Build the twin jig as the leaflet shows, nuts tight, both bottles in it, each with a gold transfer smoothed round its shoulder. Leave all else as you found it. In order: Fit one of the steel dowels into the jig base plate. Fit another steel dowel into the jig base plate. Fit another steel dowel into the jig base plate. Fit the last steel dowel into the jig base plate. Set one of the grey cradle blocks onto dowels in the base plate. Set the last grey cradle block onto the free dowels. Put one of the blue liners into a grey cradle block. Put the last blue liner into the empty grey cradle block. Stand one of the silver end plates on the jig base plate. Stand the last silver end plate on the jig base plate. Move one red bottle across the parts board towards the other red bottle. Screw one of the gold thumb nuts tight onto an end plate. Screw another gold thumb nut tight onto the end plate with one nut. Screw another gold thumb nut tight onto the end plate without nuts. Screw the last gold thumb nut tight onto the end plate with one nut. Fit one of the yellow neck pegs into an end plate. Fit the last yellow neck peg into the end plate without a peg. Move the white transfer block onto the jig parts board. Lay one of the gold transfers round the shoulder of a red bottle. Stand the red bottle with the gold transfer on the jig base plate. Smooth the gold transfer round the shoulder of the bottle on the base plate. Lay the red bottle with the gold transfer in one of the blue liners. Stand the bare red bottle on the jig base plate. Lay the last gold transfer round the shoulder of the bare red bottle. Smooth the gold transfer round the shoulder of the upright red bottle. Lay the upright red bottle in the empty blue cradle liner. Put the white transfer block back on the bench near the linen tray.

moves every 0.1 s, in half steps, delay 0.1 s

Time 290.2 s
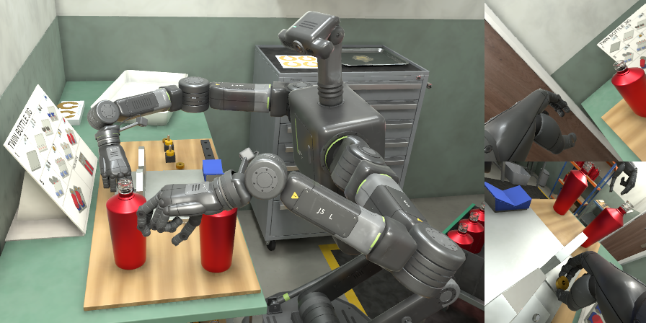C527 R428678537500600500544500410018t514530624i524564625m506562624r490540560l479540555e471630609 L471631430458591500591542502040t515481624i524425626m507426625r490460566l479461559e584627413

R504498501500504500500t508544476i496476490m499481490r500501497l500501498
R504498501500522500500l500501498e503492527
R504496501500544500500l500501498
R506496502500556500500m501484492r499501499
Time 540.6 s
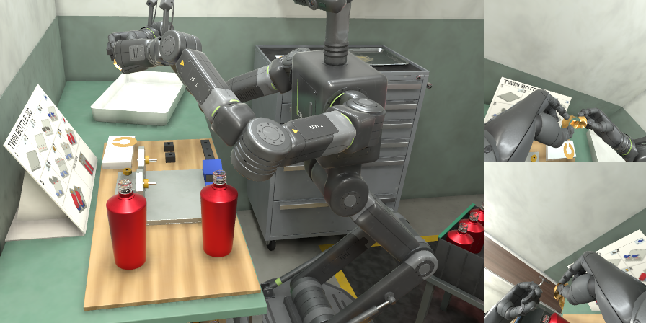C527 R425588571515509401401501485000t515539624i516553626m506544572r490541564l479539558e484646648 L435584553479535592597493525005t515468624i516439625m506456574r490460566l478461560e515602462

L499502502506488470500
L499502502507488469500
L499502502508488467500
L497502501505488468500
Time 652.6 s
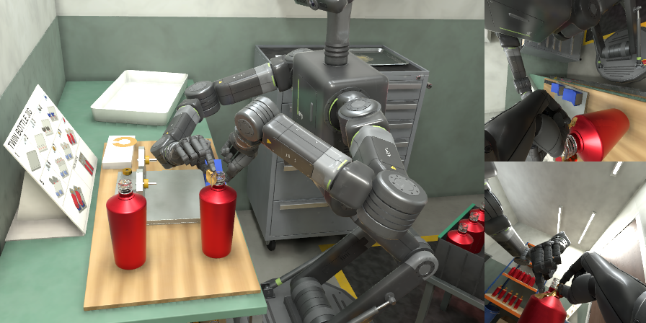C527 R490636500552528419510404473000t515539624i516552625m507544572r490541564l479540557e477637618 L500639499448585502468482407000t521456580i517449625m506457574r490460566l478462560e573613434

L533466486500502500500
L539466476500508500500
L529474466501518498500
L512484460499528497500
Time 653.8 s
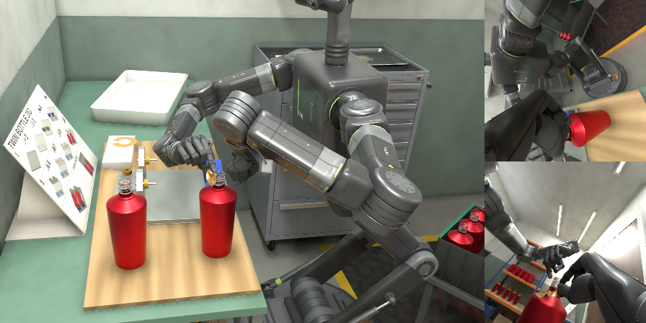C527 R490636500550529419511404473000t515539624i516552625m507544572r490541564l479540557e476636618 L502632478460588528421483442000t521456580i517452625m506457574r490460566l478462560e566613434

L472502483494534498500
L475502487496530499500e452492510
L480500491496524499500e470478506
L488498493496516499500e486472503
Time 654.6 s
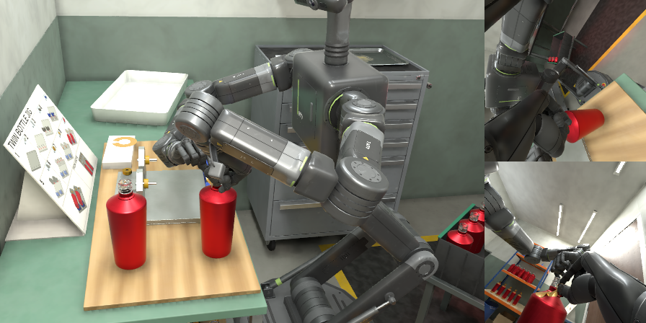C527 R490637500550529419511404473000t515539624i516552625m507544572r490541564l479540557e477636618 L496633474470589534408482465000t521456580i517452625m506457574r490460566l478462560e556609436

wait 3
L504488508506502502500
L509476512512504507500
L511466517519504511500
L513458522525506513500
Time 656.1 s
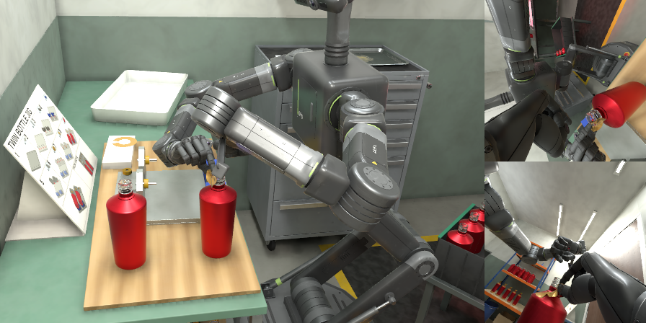C527 R490637500550529419511404473000t515539624i516552625m507544572r490541564l479540557e476636618 L499622496462561570407477470000t521456580i517452625m506457574r490460566l478462560e560611435

L501502549514508507500e493506502
L501502539511506506500
L500502523505504504500
L502498513504502501500
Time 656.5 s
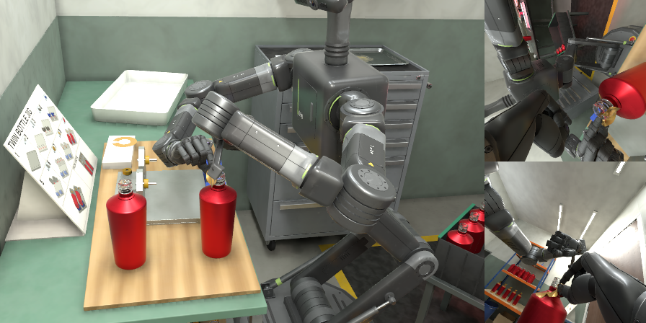C527 R490637500550529419511404473000t515539624i516552625m507544572r490541564l479540557e477636618 L499622505463552577407474473000t521456580i517452625m506457574r490460566l478462560e558613436

hold
hold
hold
hold
hold
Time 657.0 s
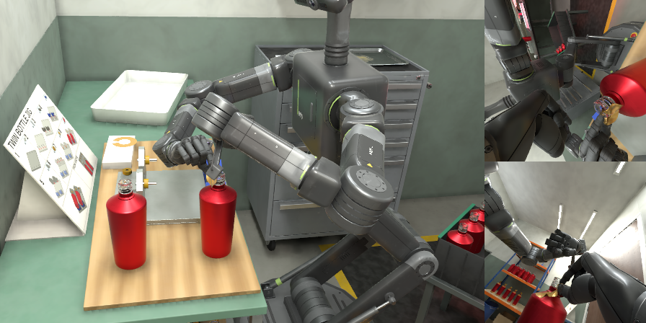C527 R490636500550529419511404473000t515539624i516552625m507544572r490541564l479540557e477636618 L499622506463551578407475473000t521456580i517452625m506457574r490460566l478462560e558613436

L497496486494500494500
L494492470488502487500
L491488454483502481500
L488488445479500475500
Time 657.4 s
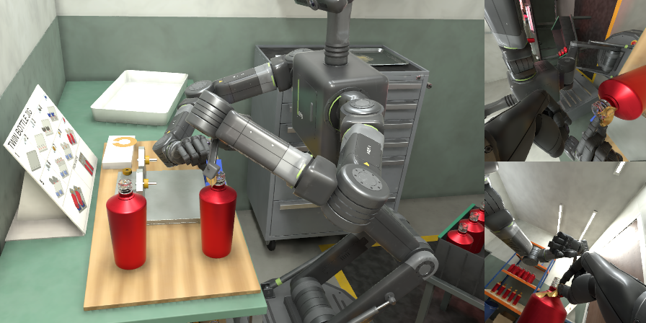C527 R490636500550529419511404473000t515539624i516552625m507544572r490541564l479540557e477636618 L497621500469559574405481475000t521456580i517452625m506457574r490460566l478462560e555612436

L488488438478500473500
L487490442477500475500e473460509
L489494455482502481500e489430507
L493496466486502484500e498416506
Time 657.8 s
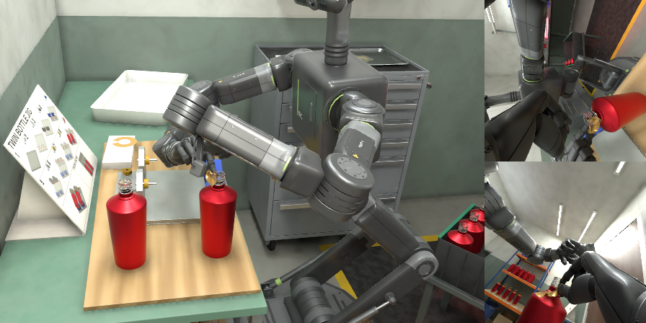C527 R490636500550529419511404473000t515539624i516552625m507544572r490541564l479540557e477636618 L495621487481574565403495478000t521456580i517452625m506457574r490460566l478462560e549603438

Re499498496 L498500471488500487500e502418511
L497512478491498490500e503442510
L500526489495498496500e503480503
L501524498e503502499
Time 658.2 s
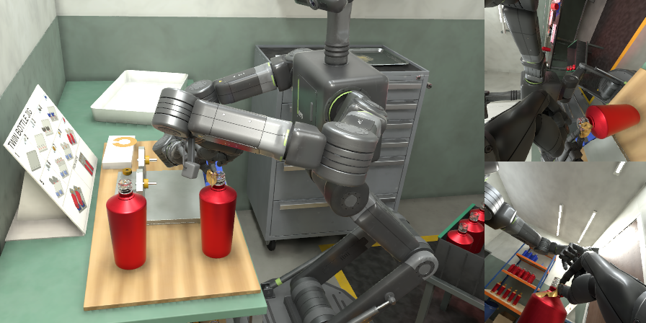C527 R490636500550529419511404473000t515539624i516552625m507544572r490541564l479540557e477636618 L494623482486578561403500477000t521456580i517452625m506457574r490460566l478462560e550592440

hold
L503500503
hold
hold
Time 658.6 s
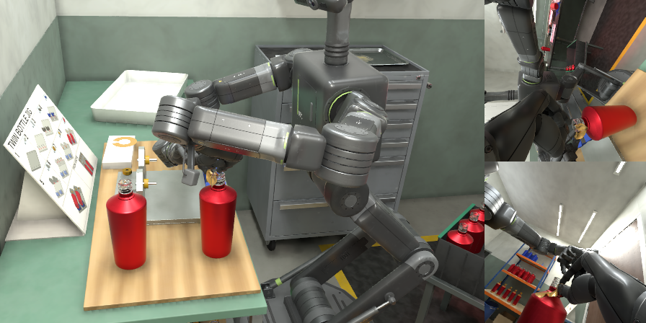C527 R490636500550529419511404473000t515539624i516552625m507544572r490541564l479540557e476636618 L495625482486579560403500477000t521456580i517452625m506457574r490460566l478462560e550593440

hold
Lt500500501i499499500
L501498503t499500512i498489503
Lt497512533i497468504
Lt496539542i497452501
Lt496551529i500454496l501499500
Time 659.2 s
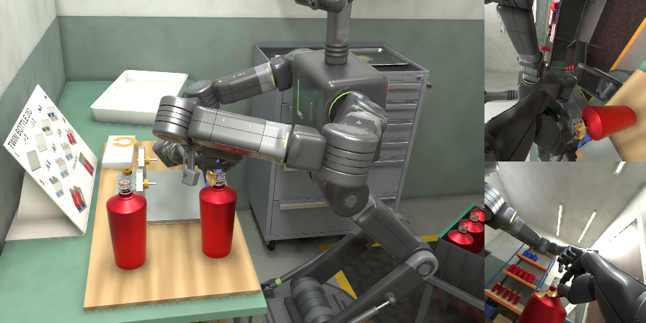C527 R490636500550529419511404473000t515539624i516552625m507544572r490541564l479540557e477636618 L494625482486579560403500477013t518468614i514423629m506457574r490460566l478462560e550593440

Lt497543509
Lt499522498
Lt499509498
hold
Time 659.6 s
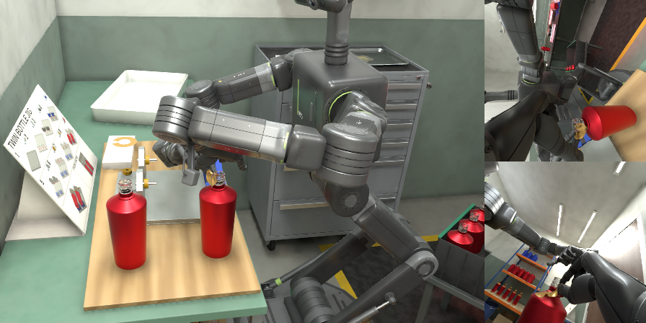C527 R490636500550529419511404473000t515539624i516552625m507544572r490541564l479540557e477636618 L494625482486579560403500477070t515512623i516398625m506457574r490460566l478461560e550593440

Lt500495501i500501500
Lt500486501i499507500
Lt500485501i499511500
Lt500488500
Lt500488500i500510500
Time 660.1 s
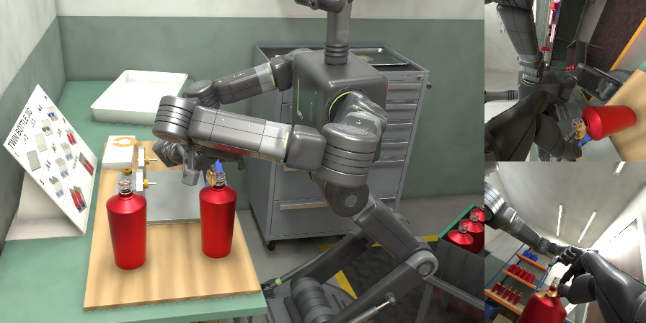C527 R490636500550529419511404473000t515539624i516552625m507544572r490541564l479540557e477636618 L494625482486579560403500477050t515498624i515408626m506457574r490460566l478461560e550593440

Lt500487500i500512500
Lt500487500i500512500
Lt500490500i500511500
Lt500491500i500512500
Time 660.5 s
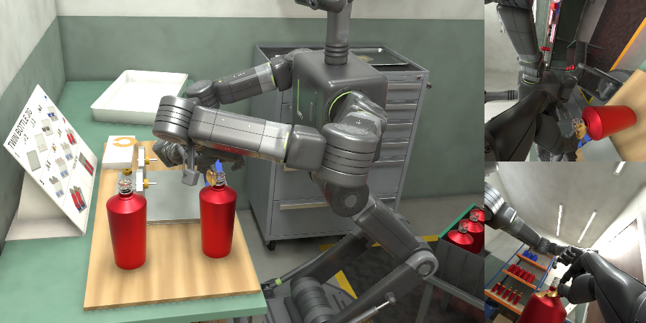C527 R490636500550529419511404473000t515539624i516552625m507544572r490541564l479540557e477636618 L494625482486579560403500477029t515483624i515422625m506457574r490460566l478461560e550593440

Lt500492500i500512500
Lt500492500i500506500
Lt500497500i500505500
Lt500496500
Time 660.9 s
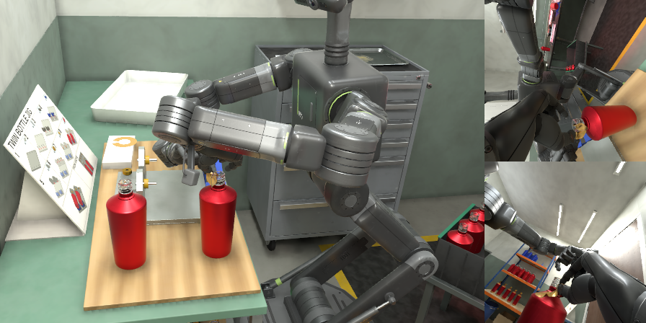C527 R490636500550529419511404473000t515539624i516552625m507544572r490541564l479540557e477636618 L494625482486579560403500477013t515473624i515433626m506457574r490460566l478461560e550593440

Lt501495499i501508498m500500499r500500499l500500499
Lt500498500i500501500m500499500r501500500l501500500
Li500499500m500500501r501500500
Lm500500501r500500501
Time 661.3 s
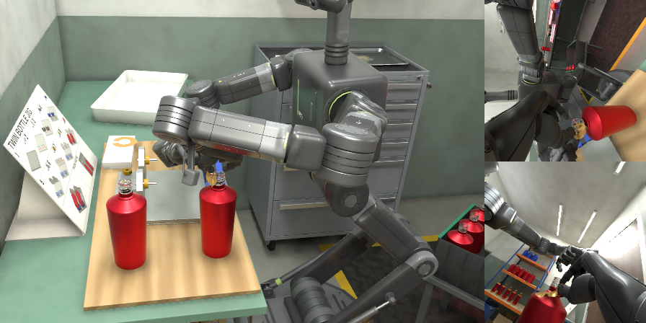C527 R490636500550529419511404473000t515539624i516552625m507544572r490541564l479540557e477636618 L494625482486579560403500477008t515470624i515438625m506456574r490460566l479461560e550593440

Lr499500500
hold
Lt500498500i500501500
L501502504t500494499i500504499m500500499
L501508509500498500500t500498500i500501500
L500512513t501494499i501505499
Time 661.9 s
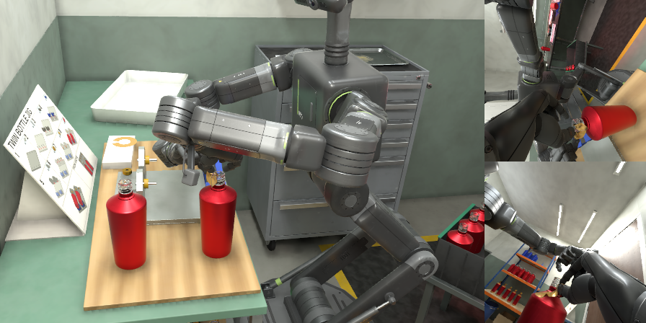C527 R490636500550529419511404473000t515539624i516552625m507544572r490541564l479540557e477636618 L494626482486579560403500477005t515467624i515438625m506456574r490460566l479461560e550593440

L500512513500498500500t501485495i502514495m500500497r500500497l500500498
L500512513500498500500t500499500i499500500m500500501r501500500l500500499
L500512513500496500500t499506502i499495502m500500501r500500501l500500501
L500512513l500500501
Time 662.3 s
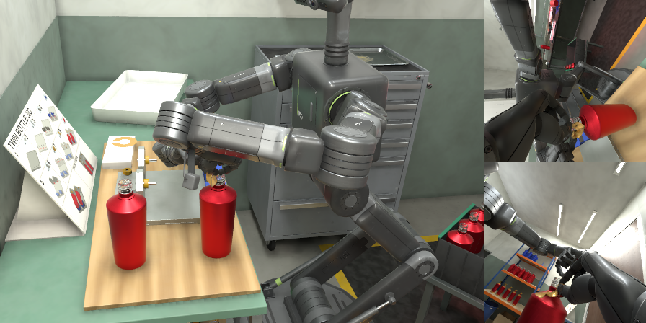C527 R490636500550529419511404473000t515539624i516552625m507544572r490541564l479540557e477636618 L494629484485578560403500476000t515461623i516443624m506457573r490460565l479461559e550594439

L500512511
L501508509
Li500499500
hold
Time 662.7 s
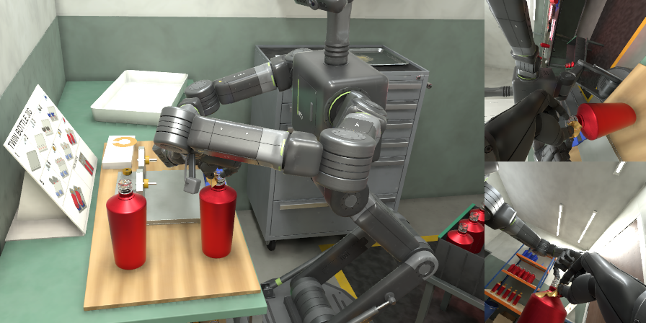C527 R490636500550529419511404473000t515539624i516552625m507544572r490541564l479540557e477636618 L494631486485578560403500475004t515467625i515439625m506456574r490460566l479461560e550595439

hold
Lt500496499i500501500
Lt500495499i500504500
Lt500495500
Lt501500500i500501500
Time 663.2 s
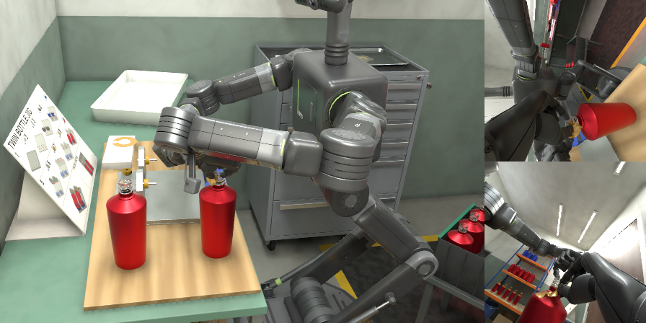C527 R490636500550529419511404473000t515539624i516552625m507544572r490541564l479540557e477636618 L494631486485578560403500475000t515464624i516441625m506456574r490460566l479461560e550595439

Lt500498499i500503499m500500499r500500499l500500499
Lt500497499m500500498r500500498l500500498
Lm500500497r500500497
L501498503l501500498
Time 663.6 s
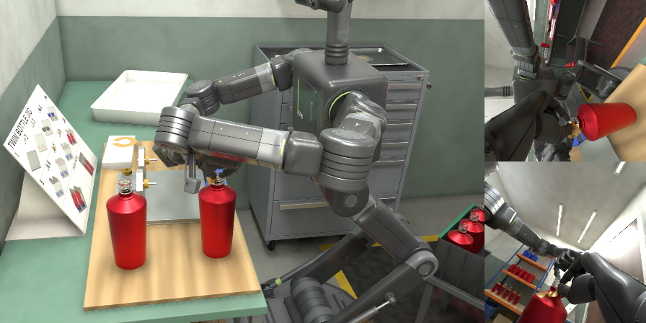C527 R490636500550529419511404473000t515539624i516552625m507544572r490541564l479540557e477636618 L494631486485578560403500475000t515461624i516443625m506456573r490460565l478461558e550595439

Li500502500m500500498
Lr500499499
hold
hold
hold
Li500502499
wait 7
L503498499498498499500
L504500495
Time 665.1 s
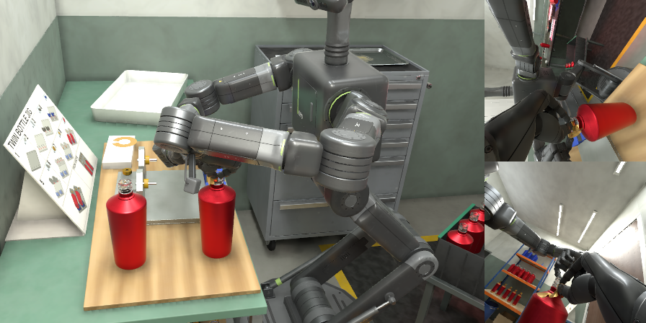C527 R490636500550529419511404473000t515539624i516552625m507544572r490541564l479540557e477636618 L494631486485578560403500475000t515460623i516445625m507456570r490459563l479461557e550595439

L505500493497496501500
L506500496
L505498498498498499500
L504500499498500499500
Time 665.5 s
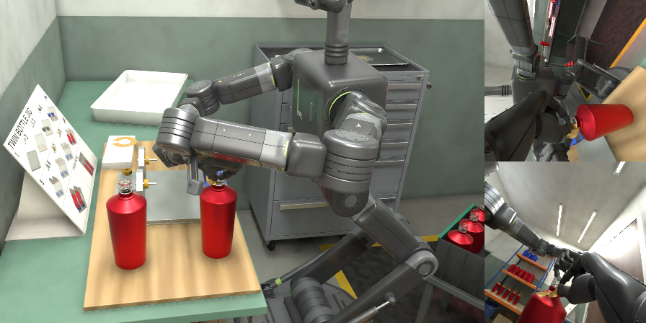C527 R490636500550529419511404473000t515539624i516552625m507544572r490541564l479540557e477636618 L494632484483579559404500472000t515460623i516445624m507456570r490459563l479461557e551595439

hold
L501498503t500501501i500498501m500500504r500501503l500500503
Lt501500500i500499500m500500502r500500502l500500501
Lt500499500i500501500r500500501
Lt500501500i500501500m500500501r500500501l500500501
Li500499501
Li500499501
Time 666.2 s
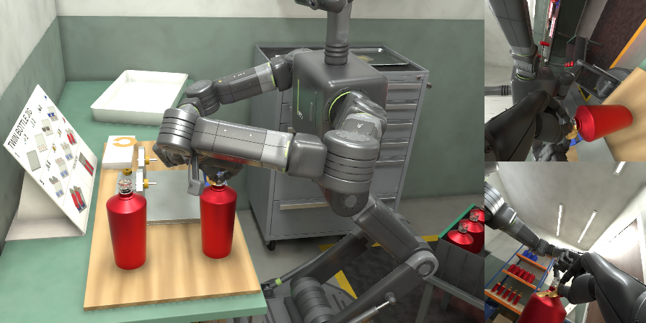C527 R490636500550529419511404473000t515539624i516552625m507544572r490541564l479540557e476636618 L494632484483580558404500473000t515461624i516444625m507456574r490460565l478461559e551595439

Lr500500501
Lt500504501i499497500
L502496501505502504500t500509500i499492499
L501496496509506510500t500510500i499490499
L499494491514510516500
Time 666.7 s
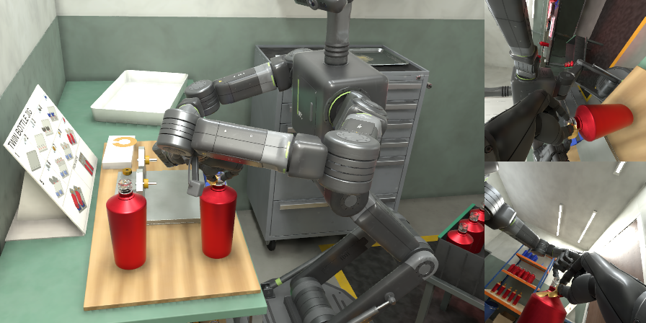C527 R490636500550529419511404473000t515539624i516552625m507544572r490541564l479540557e477636618 L494632483482577561403498474007t515469624i515438625m507456574r490460566l478461560e552596438

L500492489517512519500
L500492487520512520500i500499501
L500494489518512519500
L498496493514510516500
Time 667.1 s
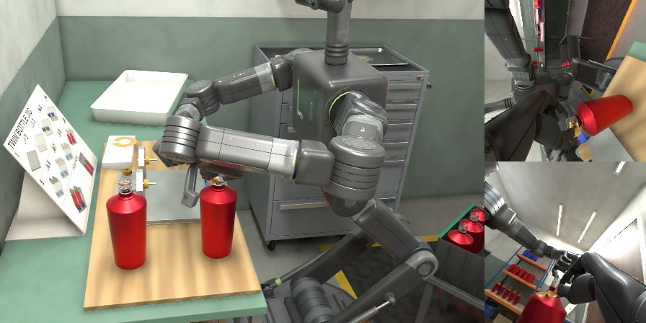C527 R490636500550529419511404473000t515539624i516552625m507544572r490541564l479540557e477636618 L494630481478565572403487482012t515472624i515434626m507456574r490460566l478461560e554598437

L499496497509506510500
L502496501506504506500e503514499
L502496501
hold
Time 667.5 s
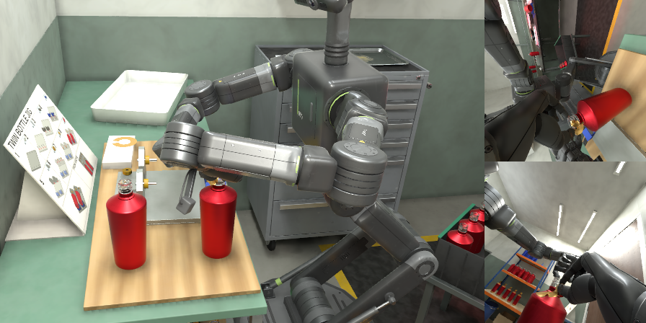C527 R490637500550529419511404473000t515539624i516552625m507544572r490541564l479540557e476636618 L493630480477560576403483484012t515472624i515434626m507456574r490460566l478461560e555601437

hold
hold
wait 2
L501500504494504504500
L500502506488506509500
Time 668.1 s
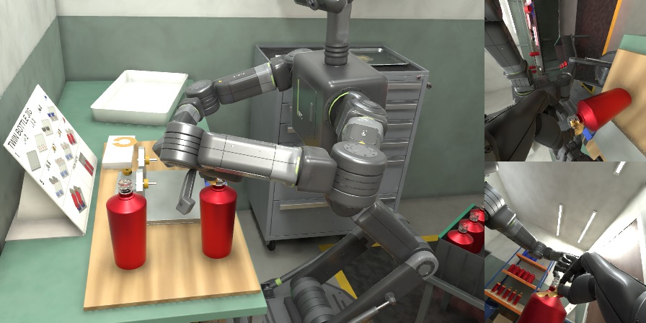C527 R490636500550529419511404473000t515539624i516552625m507544572r490541564l479540557e476636618 L493630480477561576403481486012t515472624i515434626m507456574r490460566l478461560e555600437

L500502511483510511500e495502502
L500504511478512513500e493506502
L498506510476512515500e490502503
L498504510478510513500e497498501
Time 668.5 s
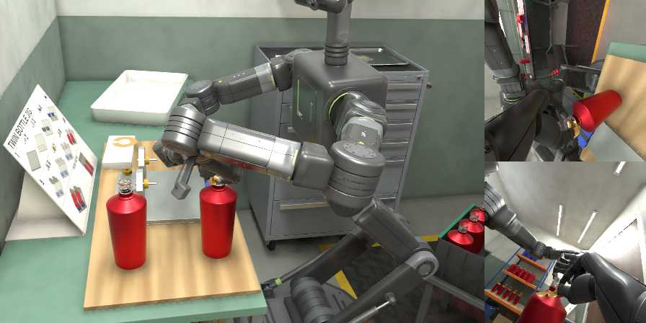C527 R490637500550529419511404473000t515539624i516552625m507544572r490541564l479540557e476636618 L493632481477570568404471497012t515472624i515434626m507456574r490460566l478461560e553601437

L500502511483508511500
L502504511489504507500
L502502513
L501504515499500502500
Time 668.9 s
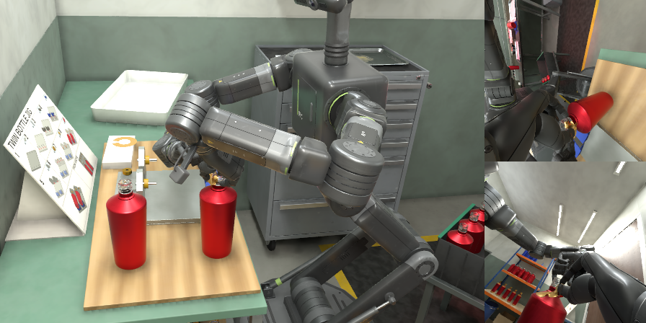C527 R490636500550529419511404473000t515539624i516552625m507544572r490541564l479540557e476636618 L492633483475574563406466503012t515472624i515434626m507456574r490460566l478461560e553600437

L501504515
L501502515
L502500511
hold
